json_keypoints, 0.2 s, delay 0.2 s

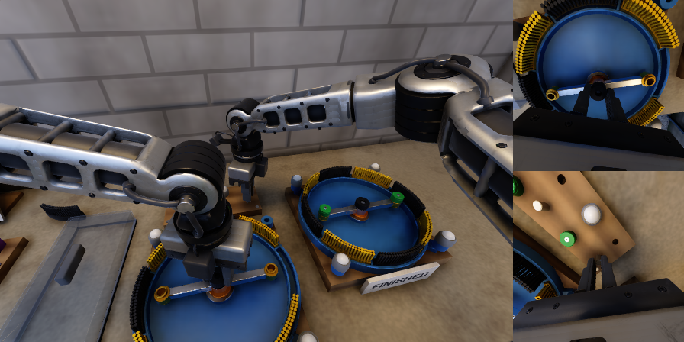R 519 -77 52, 0 0 -100, 87 -49 0, 11. L 307 10 91, 0 0 -100, -37 -93 0, 27. Base. Camera 124 -17 447, 76 -16 -63, -20 -98 0
{"right": {"points": [518.7, -77.1, 172.1, 505.8, -69.6, 52.1, 532.7, -84.5, 52.2]}, "left": {"points": [307.1, 10.6, 211.0, 298.0, -11.5, 91.1, 315.7, 32.4, 91.0]}, "base": [0.0, 0.0, 0.000]}

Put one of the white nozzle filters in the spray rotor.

{"right": {"points": [519.0, -77.0, 172.3, 507.2, -70.2, 52.2, 531.7, -83.8, 52.3]}, "left": {"points": [307.2, 11.4, 209.0, 285.9, 6.8, 89.0, 328.1, 15.8, 88.9]}}
